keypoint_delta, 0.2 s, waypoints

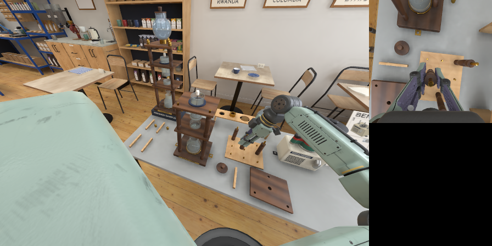R 303 485 407, -27 95 11, 28 -3 96, 20. Base. Head 48 42. Camera 614, 0 67 75, 100 0 0

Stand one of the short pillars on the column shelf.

R466458519512503524519501508 B500500500 E499500
